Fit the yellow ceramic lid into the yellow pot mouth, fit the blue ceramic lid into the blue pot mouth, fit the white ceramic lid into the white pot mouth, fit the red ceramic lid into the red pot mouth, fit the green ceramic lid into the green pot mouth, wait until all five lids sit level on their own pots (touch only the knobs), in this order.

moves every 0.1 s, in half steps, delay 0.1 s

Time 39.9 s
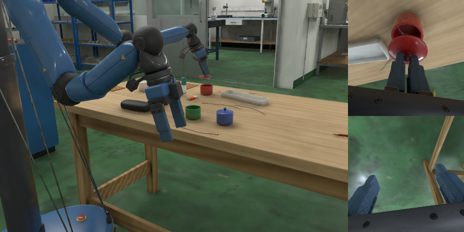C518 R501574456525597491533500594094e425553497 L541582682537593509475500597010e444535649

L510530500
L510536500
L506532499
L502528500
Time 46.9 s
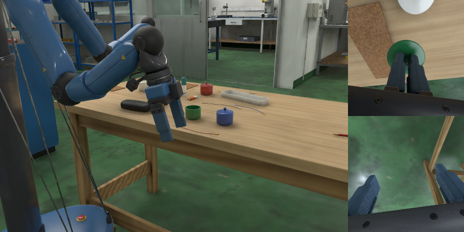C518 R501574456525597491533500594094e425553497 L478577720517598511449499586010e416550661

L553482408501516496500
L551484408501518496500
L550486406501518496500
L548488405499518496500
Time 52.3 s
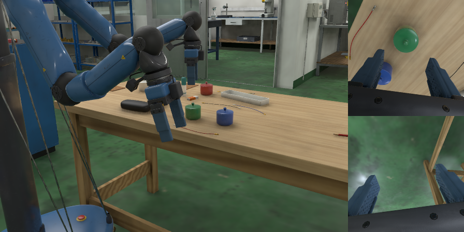C518 R501574456525597491533500594094e425553497 L519571587500600500518500598070e445536608

hold
hold
hold
hold
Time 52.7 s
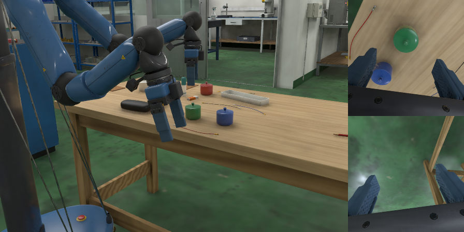C518 R501574456525597491533500594094e425553497 L519571587500600500518500598094e445536608

hold
hold
hold
hold
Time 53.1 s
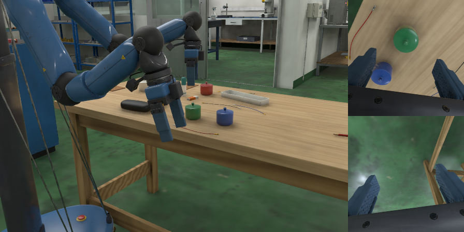C518 R501574456525597491533500594094e425553497 L519571587500600500518500598094e445536608

hold
hold
hold
hold
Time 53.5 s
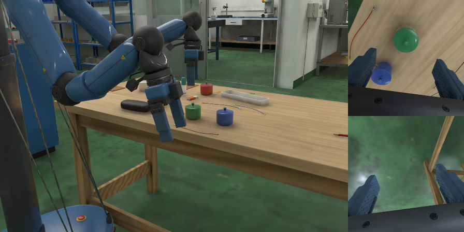C518 R501574456525597491533500594094e425553497 L519571587500600500518500598094e445536608

hold
hold
hold
hold
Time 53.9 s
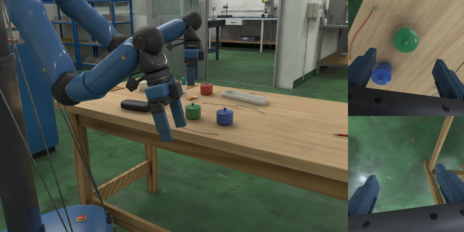C518 R501574456525597491533500594094e425553497 L519571587500600500518500598094e445536608

hold
hold
hold
hold
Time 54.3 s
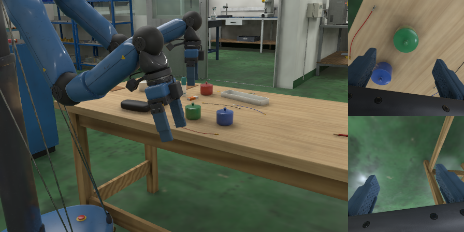C518 R501574456525597491533500594094e425553497 L519571587500600500518500598094e445536608

hold
hold
hold
hold
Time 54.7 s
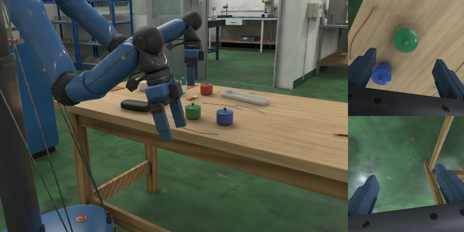C518 R501574456525597491533500594094e425553497 L519571587500600500518500598094e445536608

hold
hold
hold
hold
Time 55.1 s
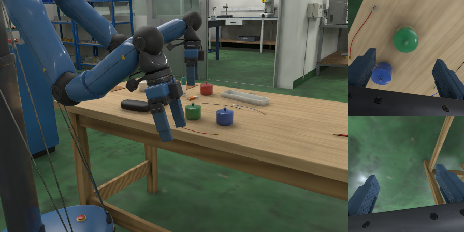C518 R501574456525597491533500594094e425553497 L519571587500600500518500598094e445536608

done
